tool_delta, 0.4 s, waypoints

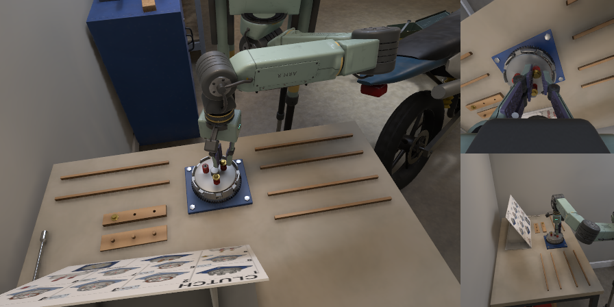R -38 559 448, 0 100 0, 97 0 -24, 17. Base. Camera 661, -3 77 64, 100 4 0

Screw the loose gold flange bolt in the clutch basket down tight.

R501499500500500390500 B500500500
